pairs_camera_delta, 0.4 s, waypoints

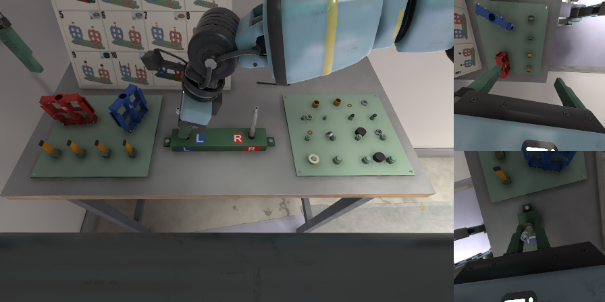R -91 -51 468, -38 46 80, 0 -87 50, 22. L -331 -91 328, -1 50 86, -17 85 -50, 110. Base. Head 0 60. Camera 437, 0 -50 -87

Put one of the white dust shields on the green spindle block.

R: position x=+0 y=+6 z=+13 rotation rx=+0.1 ry=+0.0 rz=+0.0 grip=-5 | L: position x=+0 y=+0 z=+0 | head pan=+0.1 tilt=-0.1
